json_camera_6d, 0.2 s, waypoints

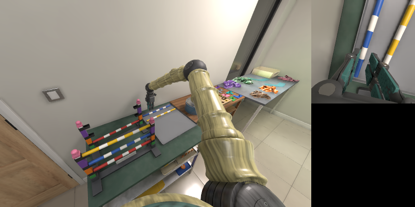R -53 43 1083, 0 82 57, 54 48 -69, 24. Base. Camera 745, 0 -82 -57
{"arm": {"position": [-0.053, 0.043, 1.083], "rotation": [0.841, -0.307, 0.446, 0.541, 0.484, -0.688], "gripper": 0.024}, "base": [0.000, 0.000, 0.000]}

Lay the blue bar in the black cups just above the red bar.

{"arm": {"position": [-0.020, 0.044, 1.110], "rotation": [0.841, -0.310, 0.443, 0.541, 0.485, -0.687], "gripper": 0.024}, "base": [0.000, 0.000, 0.000]}
